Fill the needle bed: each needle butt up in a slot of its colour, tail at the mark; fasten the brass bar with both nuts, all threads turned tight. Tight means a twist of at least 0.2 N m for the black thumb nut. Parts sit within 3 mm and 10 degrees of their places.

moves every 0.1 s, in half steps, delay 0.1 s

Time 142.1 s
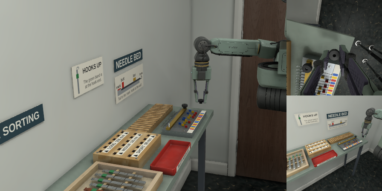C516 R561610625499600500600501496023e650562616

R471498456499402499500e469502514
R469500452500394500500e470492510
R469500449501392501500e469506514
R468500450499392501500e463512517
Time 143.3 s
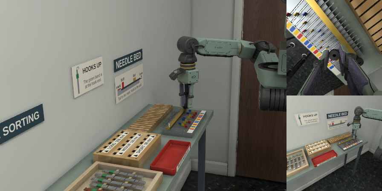C516 R541609594500600500436500577023e624563624

R469500452500392500500
R469500452500392500500e442504504
R467500452500390500500e443494499
R468498450500392500500e439506501
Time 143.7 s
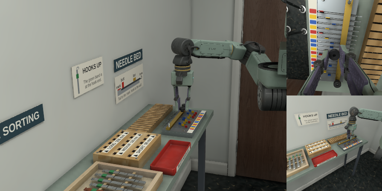C516 R535609584500600500400500508023e613562624

R468498450499392501500e443498497
R468500450499392501500e445490492
R469500452500390500500e438506494
R469500452500392500500e435514494
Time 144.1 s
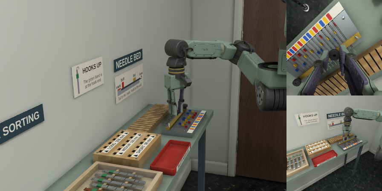C516 R528609574500600500423500436023e600563624

R468502453500394500500e444494488
R471504456501402501500e448496487
R479506464499424501500e456510490
R486508477499450501500e473514495
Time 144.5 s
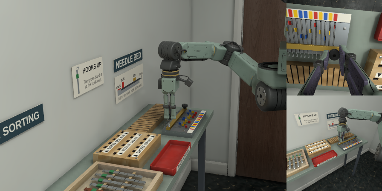C516 R522609564500600500486500401023e589564621

R493506490500476500500e487508498
R499502496500492500500
hold
hold
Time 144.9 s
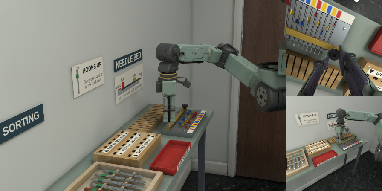C516 R520610562500600500502500400023e587565621

hold
R501502501
R501504501
R500508500
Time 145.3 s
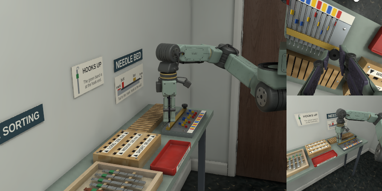C516 R521611562500600500502500400023e587565621

R500510500
R500510500
R500512500
R500512500
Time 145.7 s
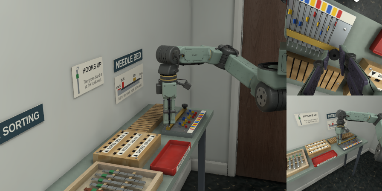C516 R521613562500600500502500400023e587566622

R500510500
R500506500
hold
hold
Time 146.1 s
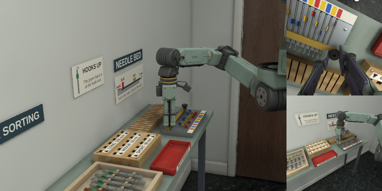C516 R521614562500600500502500400023e587567622

R500500500500548500500
R500500500500596500500
R500502500500620500500
R500502500500620500500
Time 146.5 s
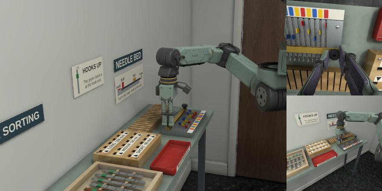C516 R521614562500600500450500413023e589562621

R500502500500622500500
R500502500500620500500e507472493
R499502501500620500500e504484496
R499502501500622500500e500498500
